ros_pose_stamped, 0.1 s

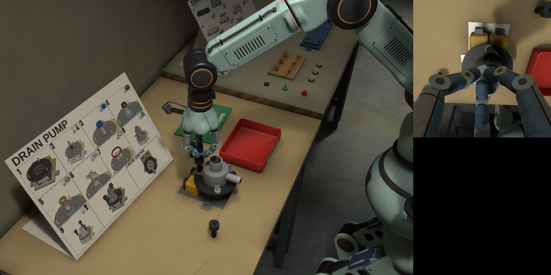R 438 356 152, 0 0 -100, -31 -95 0, 7, tips 0 -11 147, 10 5 147, -10 6 147. Base. Camera -73 1094 976, 42 -63 -65, -83 -56 1
pose: {position: {x: 0.4383, y: 0.3556, z: 0.1523}, orientation: {x: -0.988, y: 0.157, z: 0.002, w: 0.001}}
gripper: {position: 0.0069}
thumb: {thumb_x: 0.0000, thumb_y: -0.0113, thumb_z: 0.1471}
index: {index_x: 0.0097, index_y: 0.0055, index_z: 0.1467}
middle: {middle_x: -0.0104, middle_y: 0.0059, middle_z: 0.1467}
base: {forward: 0.0000, left: 0.0000, turn_left: 0.000}

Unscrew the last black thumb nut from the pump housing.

pose: {position: {x: 0.4491, y: 0.3465, z: 0.1432}, orientation: {x: -0.958, y: 0.285, z: -0.001, w: -0.003}}
gripper: {position: 0.0070}
thumb: {thumb_x: 0.0000, thumb_y: -0.0112, thumb_z: 0.1471}
index: {index_x: 0.0096, index_y: 0.0058, index_z: 0.1467}
middle: {middle_x: -0.0109, middle_y: 0.0058, middle_z: 0.1461}
base: {forward: -0.0001, left: -0.0001, turn_left: 0.000}
